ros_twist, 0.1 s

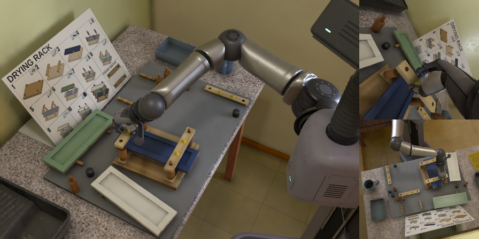R 586 -155 133, -2 -16 -99, 96 -29 2, 22, tips 13 22 104, 20 56 105, 6 56 105, -8 36 47. Base. Camera 345 574 1055, 7 -65 -75, -99 -12 1

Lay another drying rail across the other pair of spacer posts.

twist: {linear: {x: -0.004, y: 0.003, z: -0.055}, angular: {x: 0.00, y: 0.00, z: 0.00}}
gripper: {position: 0.007}
thumb: {thumb_x: 0.000, thumb_y: 0.000, thumb_z: 0.000}
index: {index_x: 0.000, index_y: 0.000, index_z: 0.000}
middle: {middle_x: 0.000, middle_y: 0.000, middle_z: 0.000}
ring: {ring_x: 0.000, ring_y: 0.000, ring_z: 0.000}
cmd_vel: {linear: {x: 0.000, y: 0.000}, angular: {z: 0.00}}
